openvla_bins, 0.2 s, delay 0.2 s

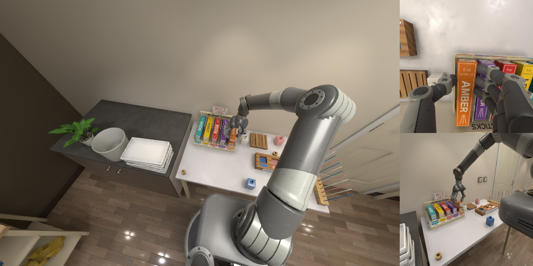R 243 9 962, -8 63 77, -97 -21 7, 38, tips 0 -32 175, 30 29 178, 0 29 178, -30 29 178. Base. Camera 950, 0 -61 -79

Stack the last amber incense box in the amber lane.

130 128 133 132 128 127 39 128 128 128 128 128 128 128 128 128 128 128 128 128 128 128
